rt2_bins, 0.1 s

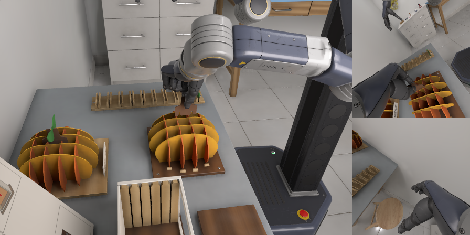R 501 -137 252, 0 0 -100, 100 0 0, 96, tips 15 -12 123, 21 106 124, 4 106 125, -13 107 122, -28 104 102. L 447 314 148, 2 -8 -100, -24 97 -9, 0, tips 15 -40 124, 17 -52 126, 6 -45 64, -10 -42 57, -22 -41 52. Base. Camera 530 898 539, -8 -80 -60, -100 8 3

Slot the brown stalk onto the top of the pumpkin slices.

0 128 128 128 128 128 128 0 128 128 128 128 128 128 128 128 128 128 128 128 128 128 128 128 128 127 128 128 128 253 128 128 128 128 128 128 128 128 128 128 128 128 128 128 128 128 128 128
